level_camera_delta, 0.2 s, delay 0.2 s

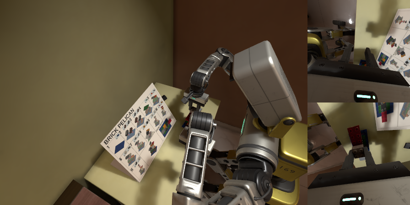R 161 686 566, 0 100 0, -81 0 59, 30. L 105 611 280, 0 100 0, -81 0 58, 39. Base. Camera 851, -6 73 68, 100 8 0

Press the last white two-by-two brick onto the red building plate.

R499503499500500500470 L500500500
